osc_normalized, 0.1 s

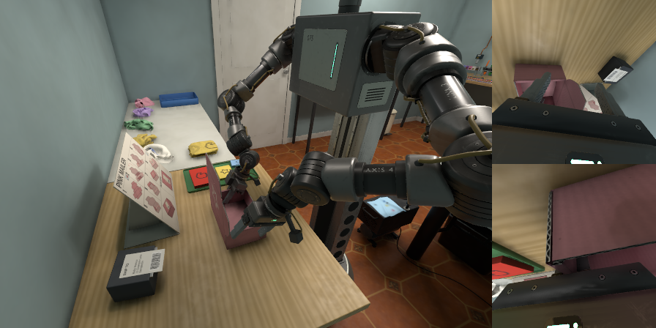R 471 -45 27, 54 0 -84, -1 100 0, 9. L 489 284 177, 42 -29 -86, 91 11 41, 84. Base. Camera 645 684 667, -29 -80 -53, -94 35 0

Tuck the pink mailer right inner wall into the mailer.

[0.000, 0.000, 0.000, 0.000, 0.000, 0.000, 0.86, 0.082, 0.002, 0.037, 0.027, -0.043, -0.090, -0.53, 0.000, 0.000, 0.000]
